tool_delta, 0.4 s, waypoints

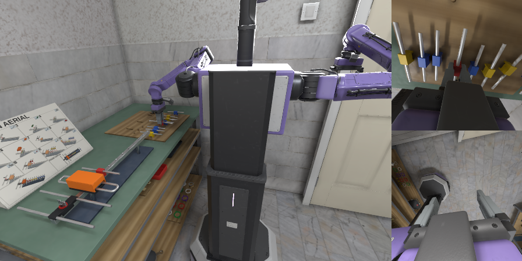R 685 249 897, 0 100 0, 96 0 -28, 94. L -252 482 1101, 0 100 -1, 34 0 94, 17. Base. Camera 1315, -2 45 89, 100 5 0

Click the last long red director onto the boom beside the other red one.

R500500500 L520349413500500498483 B500500500
